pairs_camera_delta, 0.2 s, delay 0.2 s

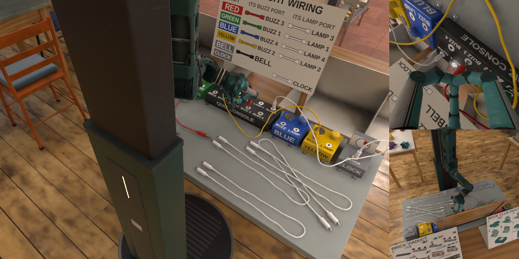R 213 -125 1097, 67 32 66, -61 -26 75, 0, tips 0 -9 138, 5 3 134, -8 5 138. Base. Camera 781, 1 -71 -70

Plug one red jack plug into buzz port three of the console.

position x=-2 y=+9 z=+7 rotation rx=-0.1 ry=-0.1 rz=+0.1 grip=+1 thumb thumb_x=+0 thumb_y=+15 thumb_z=-12 index index_x=-12 index_y=-7 index_z=-11 middle middle_x=+19 middle_y=-11 middle_z=-17 | base forward=+0 left=+0 turn_left=+0.0
